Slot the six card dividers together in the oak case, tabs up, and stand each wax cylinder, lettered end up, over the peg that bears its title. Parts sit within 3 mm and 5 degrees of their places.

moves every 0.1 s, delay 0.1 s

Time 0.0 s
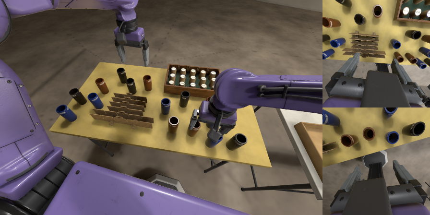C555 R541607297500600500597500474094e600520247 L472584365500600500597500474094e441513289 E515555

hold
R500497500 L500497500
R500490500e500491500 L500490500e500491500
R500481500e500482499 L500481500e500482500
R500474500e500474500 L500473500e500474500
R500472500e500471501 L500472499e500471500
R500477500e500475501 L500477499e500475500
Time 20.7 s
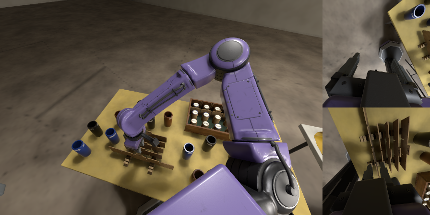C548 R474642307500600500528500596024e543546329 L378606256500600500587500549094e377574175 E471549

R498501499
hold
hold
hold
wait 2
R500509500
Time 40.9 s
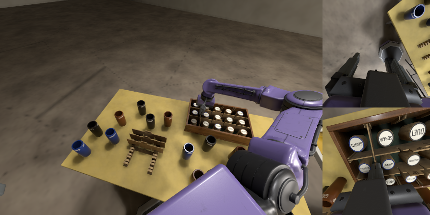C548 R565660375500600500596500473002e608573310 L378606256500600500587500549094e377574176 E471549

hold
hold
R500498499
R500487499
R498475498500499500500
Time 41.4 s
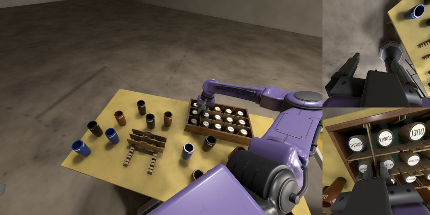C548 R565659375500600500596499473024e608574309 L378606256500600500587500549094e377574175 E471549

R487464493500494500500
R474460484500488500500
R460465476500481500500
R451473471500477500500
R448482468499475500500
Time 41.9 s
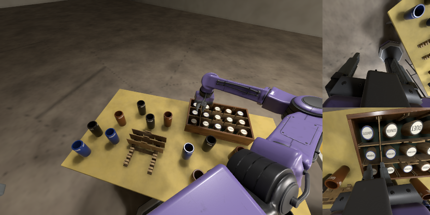C548 R556647369500600500599500488024e610575307 L378606256500600500587500549094e377574175 E471549

R448488468499474500500
R449492469499474501500
R450494469499474501500e481476517
R451495470500474501500
R452496470500474501500
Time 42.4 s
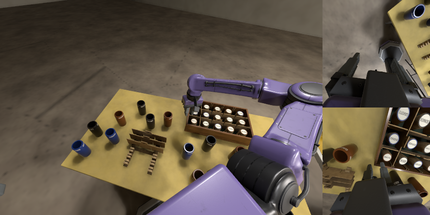C548 R536643357500600500598500522024e604566313 L378606256500600500587500549094e377574175 E471549

R452496471500473501500
R453497471500473501500
R453497472499473501500e468480519
R454497472499474501500e465483519
R453496472499474501500e464484518
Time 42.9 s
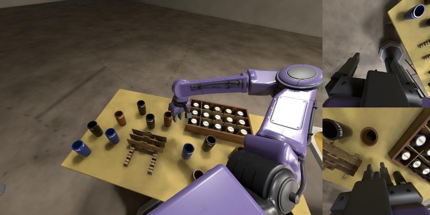C548 R519641347500600500584500554024e593557320 L378606256500600500587500549094e377574175 E471549

R453496471500474501500e462484517
R452496471500474501500e459486517
R451497470500473501500e457488516
R449497469500473501500e453490515
R447498468500473501500e450492514
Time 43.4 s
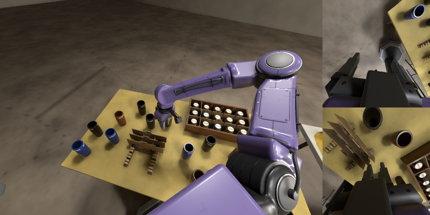C548 R501640336500600500561500580024e577551327 L378606256500600500587500549094e377574175 E471549

R445499467500474501500e447495513
R444502466499475501500
R450506470499478501500
R459510475499482501500
R473509484
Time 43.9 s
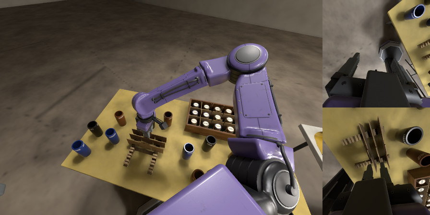C548 R482641324500600500533500594024e557550331 L378606256500600500587500549094e377574175 E471549

R485506491500494501500
hold
hold
hold
R500500500
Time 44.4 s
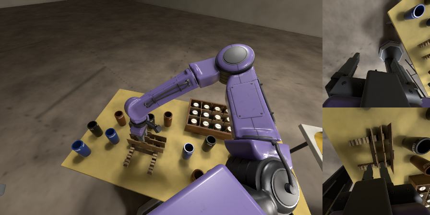C548 R478643322500600500528501596024e552550331 L378606256500600500587500549094e377574175 E471549

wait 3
R500509501
R500518501e495511504
R500530501e491516506
R499536501e490520507
R500537501501500500500e488519506
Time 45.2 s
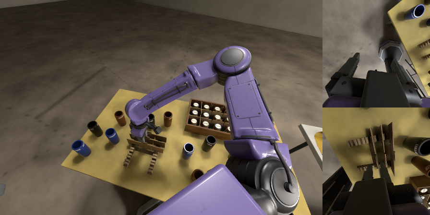C548 R478648322500600499528501596024e550554333 L378606256500600500587500549094e377574175 E471549

R500534500e489518505
R500527500
R500521500
R500513500
hold
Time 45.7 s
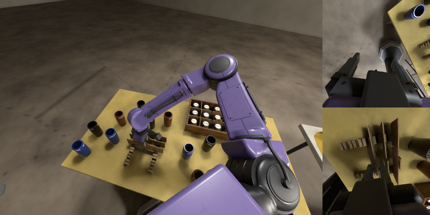C548 R477660322500600500528500596024e547559334 L378606256500600500587500549094e377574175 E471549

hold
hold
hold
R500500500500500500476
hold
hold
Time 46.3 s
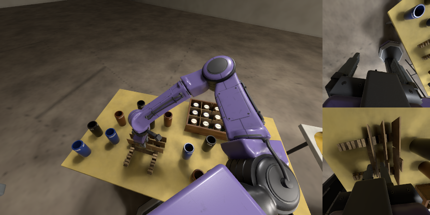C548 R477661322500600500528500596009e547560334 L378606256500600500587500549094e377574175 E471549

hold
R500499500
R500491500
R500480500
R500463500e512481495
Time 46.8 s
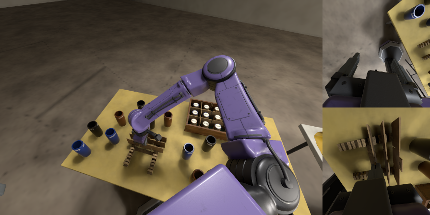C548 R477659322500600500528500596002e547558334 L378606256500600500587500549094e377574175 E471549

R501449500e516474492
R503437501500502500500e520470489
R507433503499504500500e526469487
R523441510499510500500e540474486
R540454518499516500500e553482485
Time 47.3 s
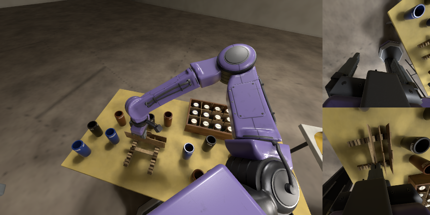C548 R479637324499600500532500595002e556548330 L378606256500600500587500549094e377574175 E471549

R555471524500521500500e564492484
R563483527500524500500e567502483
R565491528500525499500e566510481
R563496528500526499500e563516480
R561499527500526499500e559521478
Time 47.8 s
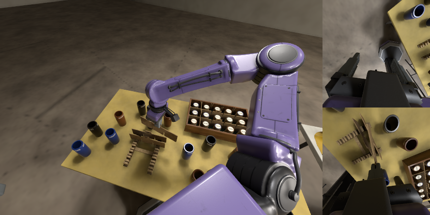C548 R501629333498600501558500582002e581548323 L378606256500600500587500549094e377574175 E471549

R559501526500527499500e555526477
R558502525500527500500
R558502525500527500500
R557502525501526500500
R556503524500526499500
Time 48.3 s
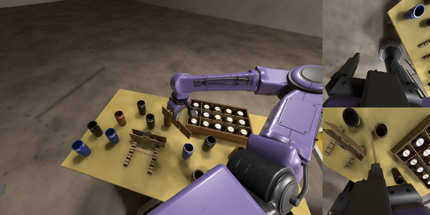C548 R523629343498600501582501557002e602560314 L378606256500600500587500549094e377574175 E471549

R555503524500526499500
R555503524500526499500
R556503525501526499500e523561472
R558504525501527499500
R560504525500527499500
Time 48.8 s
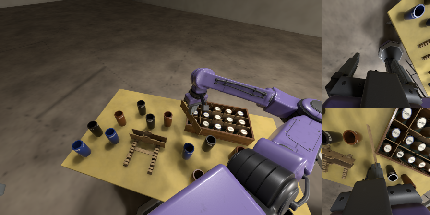C548 R541630352498600502595501530002e612578305 L378606256500600500587500549094e377574175 E471549

R562504526500527499500
R564505527500527499500
R566506528500527498500
R568509529501526498500e503520484
R567512529501525498500e501517488
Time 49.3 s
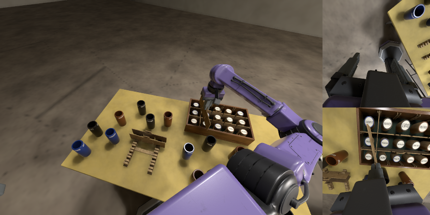C548 R564631362499600503600501496002e615592296 L378606256500600500587500549094e377574175 E471549

R555517524501520499500
R541521517500515499500
R524518510
R513511505
hold
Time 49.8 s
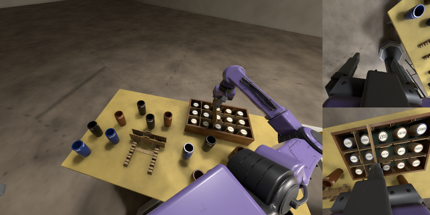C548 R582638370501600503596500474002e615598292 L378606256500600500587500549094e377574175 E471549

hold
hold
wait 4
R499505500
R498510500501500500500
R499513500
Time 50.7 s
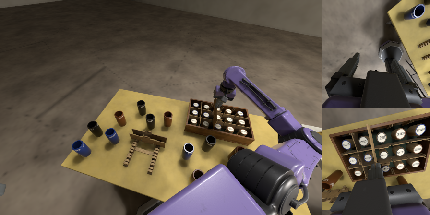C548 R583639370501600503596500473002e615598292 L378606256500600500587500549094e377574175 E471549

R499513500
R499511499
R499509498
R499508498e499508497
R500509498
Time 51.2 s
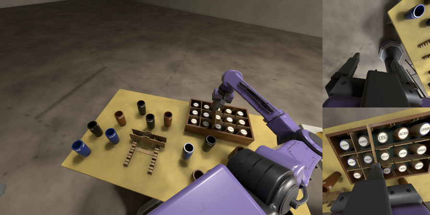C548 R582643369501600504596500473002e615600291 L378606256500600500587500549094e377574175 E471549

R500511500498500501500
R501514502496500501500e501492504
R501519502e501489506
R501525502e501492503
R500529501
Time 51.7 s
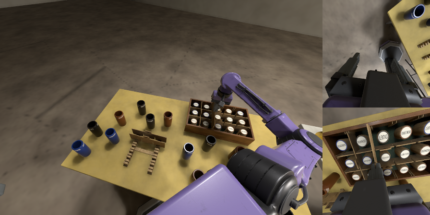C548 R582648370500600501596500473002e615599292 L378606256500600500587500549094e377574175 E471549

R500530500
R500527500
R500523500
R500515500
hold
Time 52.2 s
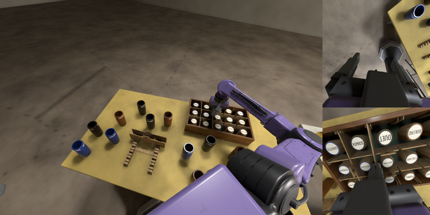C548 R582659370500600500596500473002e615599292 L378606256500600500587500549094e377574175 E471549

hold
hold
hold
R500500500
hold
hold
hold
R500500500500500500522
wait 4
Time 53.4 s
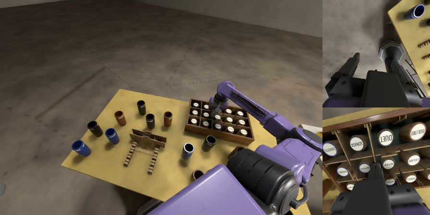C548 R582660370500600500596500473002e615599293 L378606256500600500587500549094e377574175 E471549

hold
hold
R500490500
R499478500
R488467495500496501500
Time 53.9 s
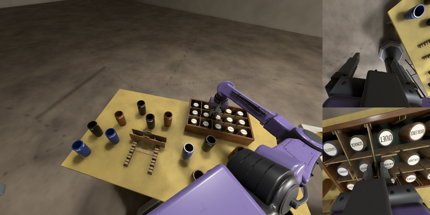C548 R582658370500600500596500473024e615599292 L378606256500600500587500549094e377574175 E471549

R474461490500490500500
R457465483500483500500e500489507
R445472479500478500500e499486511
R439481476499475500500e497483515
R438487476499474500500
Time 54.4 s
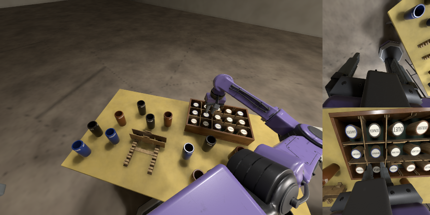C548 R567646364500600501600500493024e615594295 L378606256500600500587500549094e377574175 E471549

R439491476499474500500
R441494476500473501500
R442495477500473501500
R444496478500473501500
R445496478500474501500
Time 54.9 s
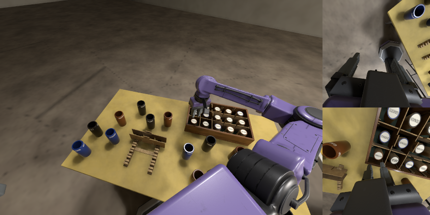C548 R545643356500600501596500528024e611578305 L378606256500600500587500549094e377574175 E471549

R445497478499474501500
R445497479499474501500
R445497479499473501500e457458530
R444496479500473501500e457467527
R444496478500473501500e454474526
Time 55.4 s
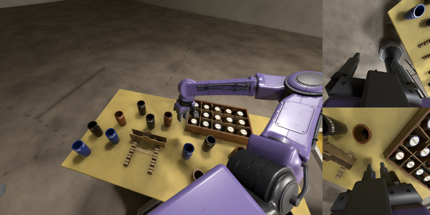C548 R525641348500600500581500558024e597558317 L378606256500600500587500549094e377574175 E471549

R443496477500473501500e452477524
R442497477500473501500e449480523
R439498476500473501500e446484522
R437498476500473501500e443487520
R435499475500473501500e439491518
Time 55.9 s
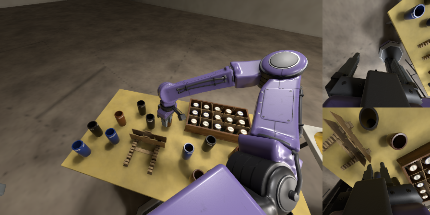C548 R503640340500600501556499583024e578550326 L378606256500600500587500549094e377574175 E471549

R433501474499474501500e437495516
R439505477500477501500e442501513
R450509480499482501500e450503509
R466510487500488501500e467505506
Re482504503
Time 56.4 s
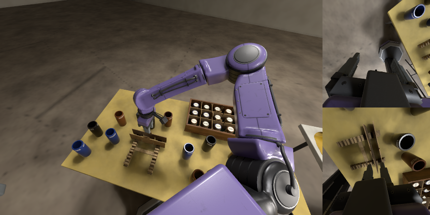C548 R482642331501600500531500595024e557549331 L378606256500600500587500549094e377574175 E471549

hold
hold
R499500500
hold
hold
hold
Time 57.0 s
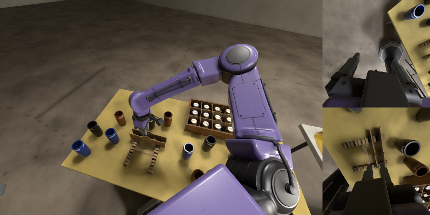C548 R480643331500600500529500596024e555550331 L378606256500600500587500549094e377574175 E471549

hold
R500509500
R500518499500499500500
R500530499
R500536499
R500537500
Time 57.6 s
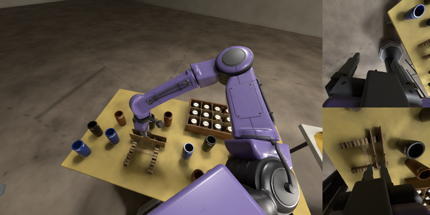C548 R480650331500600500528500596024e552553332 L378606256500600500587500549094e377574175 E471549

R500534499e491518506
R501527500
R500521500
R500513500
hold
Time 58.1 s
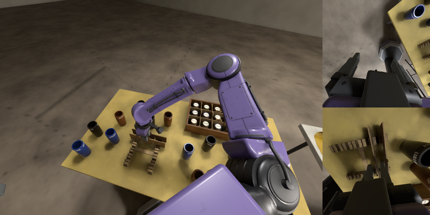C548 R479660331500600500528500596024e549558334 L378606256500600500587500549094e377574175 E471549

hold
R500501500
hold
hold
R500500500500500500476
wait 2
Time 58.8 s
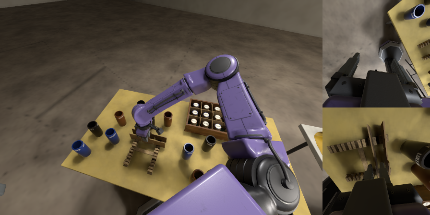C548 R479661331500600500528500596002e549559334 L378606256500600500587500549094e377574175 E471549

hold
R501494500
R501485500
R501470500
R500454500e514478493
R500440500e519473490
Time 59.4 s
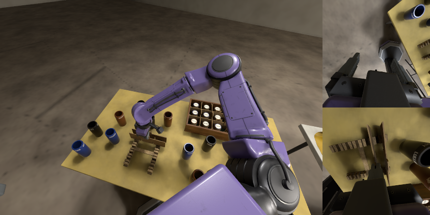C548 R480656330500600500528500596002e551555333 L378606256500600500587500549094e377574175 E471549

R500430500e521470488
R511432503499503500500e529471486
R530443508499509500500e544477484
R550459514499516500500e558488483
R565475518500521500500e570498480
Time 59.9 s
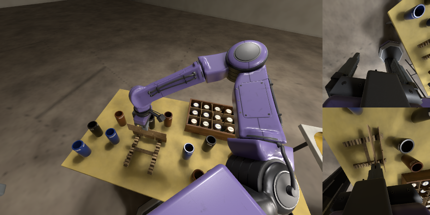C548 R484633332499600500532500595002e565545328 L378606256500600500587500549094e378574176 E471549

R572487521500524500500e572508478
R574496521500526500500e572517475
R573500520500527499500e569525473
R571502519500528499500e566534471
R570503518500528499500
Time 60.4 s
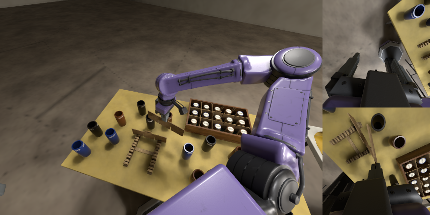C548 R510628340498600501560500580002e592552318 L378606256500600500587500549094e377574175 E471549

R568504518500528500500
R566505518499527500500e551572466
R565506518500527500500e541583465
R565506518500527499500e530583463
R567506518500528498500e522572461
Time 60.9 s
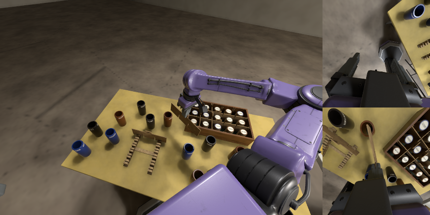C548 R535629347497600501584502554002e612578305 L378606256500600500587500549094e377574175 E471549

R568505518500528498500
R569505519500528498500
R570505519500528499500
R572505520500528499500
R574505520500528499500e503524475
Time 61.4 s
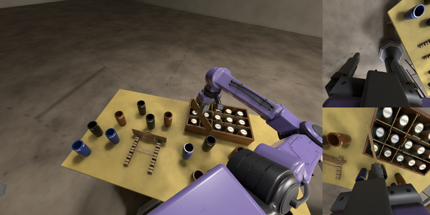C548 R560630354498600503598502521002e616597291 L378606256500600500587500549094e377574175 E471549

R576506520500528499500e502520479
R577508520500527499500e500517484
R577511521500526498500e499514488
R569516518500522498500
R554522514500517498500
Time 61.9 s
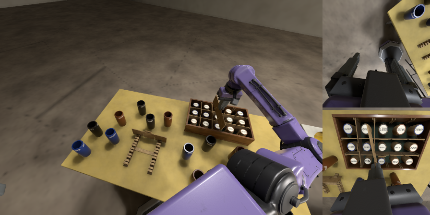C548 R588633362499600503599501486002e616603285 L378606256500600500587500549094e377574175 E471549

R536521509500511499500
R520516504
hold
R504503500
hold
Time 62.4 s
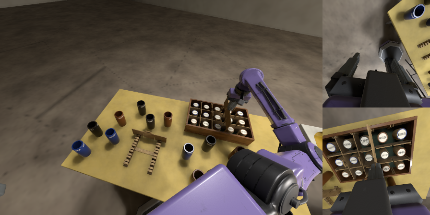C548 R600639365500600503597500474002e615606284 L378606256500600500587500549094e377574175 E471549

hold
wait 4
R500505500501501500500
R499509500
R499512500
R499512499e496510497
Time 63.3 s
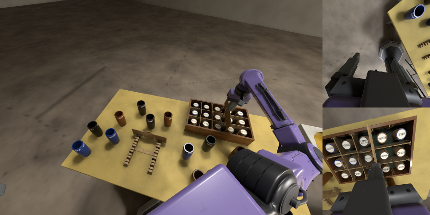C548 R600640365501600504596500473002e615607284 L378606256500600500587500549094e377574175 E471549

R500510498
R499509498
R500508498
R500509499
R500512501498500500500
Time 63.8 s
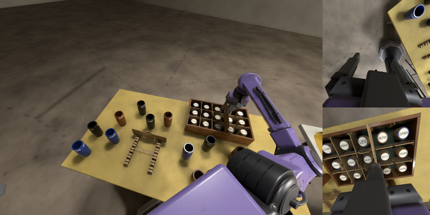C548 R600644365501600504596500473002e614610282 L378606256500600500587500549094e377574175 E471549

R500515502497500501500
R500520502
R500525502498500500500e501498501
R500528501
R500529500
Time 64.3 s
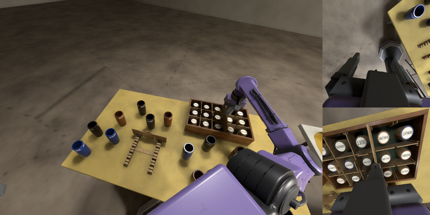C548 R600651365500600501596500473002e614610283 L378606256500600500587500549094e377574175 E471549

R500526500
R500522500
R500514500
R500508500
hold
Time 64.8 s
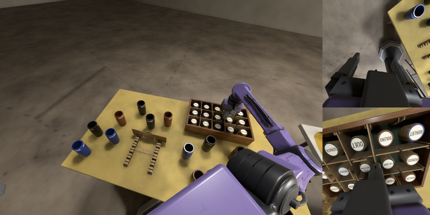C548 R600660365500600500596500473002e613611282 L378606256500600500587500549094e377574175 E471549

hold
hold
R500501500500500500522
hold
hold
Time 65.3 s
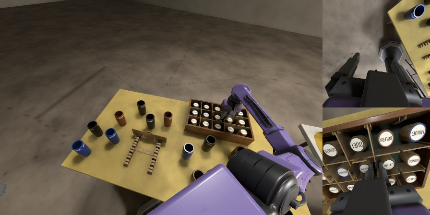C548 R600660365500600500596500473024e613611283 L378606256500600500587500549094e377574175 E471549

hold
R500497500
R500486500e501498500
R498474499e503493502
R485463496500495500500e505488503
R468460493500489500500e507484505
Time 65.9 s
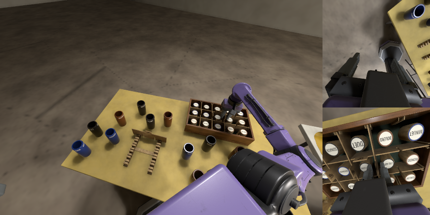C548 R599656365500600501596500473024e614610283 L378606256500600500587500549094e377574175 E471549

R449465489500482500500e506483507
R436474486500478500500e504484511
R430483484500475500500e502484514
R428489483499474501500e500484518
R429493483499473501500e499482522
